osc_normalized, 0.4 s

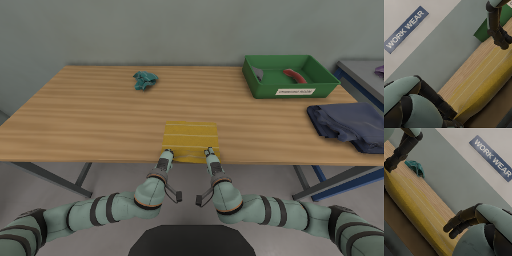R 405 -63 15, 54 7 -84, 83 11 54, 48, tips 13 9 105, 18 70 105, 4 69 105. L 415 79 22, 54 -7 -84, -83 12 -55, 2, tips 12 -27 105, 14 -42 105, 4 -42 107. Base. Head 0 43. Camera 150 0 542, 62 0 -78, 0 -100 0

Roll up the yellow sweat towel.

[0.080, 0.000, 0.011, 0.000, 0.000, 0.000, -0.20, 0.000, 0.000, 0.000, 0.000, 0.000, 0.000, 0.000, 0.000, 0.000, 0.000, 0.000, 0.000, 0.000, 0.000, 0.000, 1.00, 0.000, 0.000, 0.000, 0.000, 0.000, 0.000, 0.000, 0.000, 0.000, 0.000, 0.000, 0.000, 0.000, 0.000]
